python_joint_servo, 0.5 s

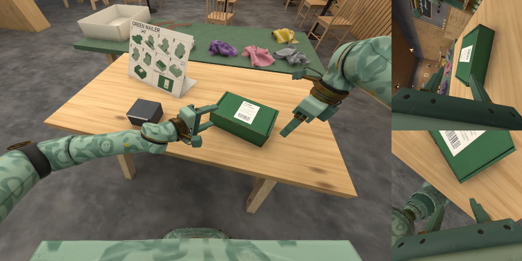R joints 67 63 -49 115 135 -127 55, 432 -296 177, -6 16 -98, 60 -78 -17, 60. L joints 63 34 -81 118 8 -37 -15, 491 -55 168, 58 -78 -23, -20 14 -97, 60. Torso joints 281. Base. Head 0 53. Camera 164 0 527, 60 0 -80, 0 -100 0
right.servo_j([1.167, 1.092, -0.854, 2.001, 2.360, -2.213, 0.962])
right.gripper.move(0.060)
left.servo_j([1.093, 0.586, -1.419, 2.067, 0.135, -0.651, -0.257])
left.gripper.move(0.060)
torso.move(0.281)
base.move(0.000, 0.000, 0.000)
head.move(-0.001, 0.932)

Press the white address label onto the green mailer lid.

right.servo_j([1.124, 1.220, -0.819, 2.085, 2.399, -2.167, 0.911])
left.servo_j([1.091, 0.585, -1.418, 2.067, 0.133, -0.653, -0.256])
head.move(-0.003, 0.930)
